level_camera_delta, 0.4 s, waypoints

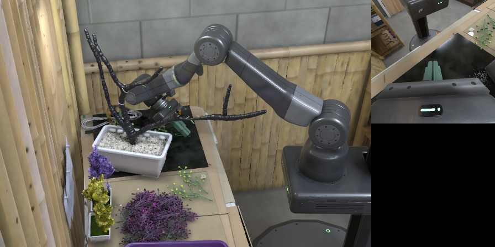R 0 1133 1489, 68 64 -36, -47 0 -88, 2. Base. Camera 1906, 0 59 81, 100 0 0

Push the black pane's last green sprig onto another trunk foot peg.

R499494500500500500498 B500500500
